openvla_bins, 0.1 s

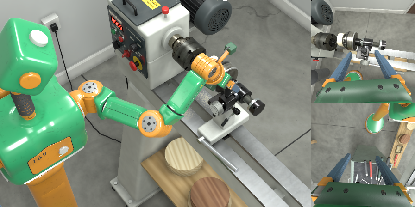R -396 284 1199, 4 59 80, 80 -50 33, 80. L 203 -62 1525, 35 14 93, 77 52 -37, 72. Camera 2422, -4 -60 -80

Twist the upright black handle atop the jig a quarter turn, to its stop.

128 128 128 128 128 128 255 129 128 129 126 127 127 229
